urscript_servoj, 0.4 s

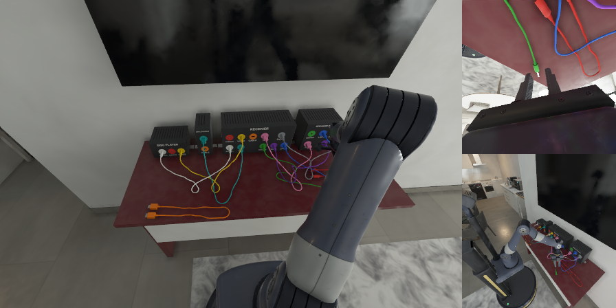R joints 34 40 83 -26 58 100, 418 -337 84, -18 -32 -93, 87 -50 0, 28. Torso joints 403. Base. Head -6 46. Camera 21 145 676, 69 -7 -72, -10 -100 0
servoj([0.5882, 0.7054, 1.4430, -0.4469, 1.0121, 1.7499])
rq_move(191)
set_torso([0.403])
set_base([0.000, 0.000, 0.0000])
set_head([-0.0995, 0.7982])

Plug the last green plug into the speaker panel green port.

servoj([0.6643, 0.7597, 1.4386, -0.4636, 0.9861, 1.8275])
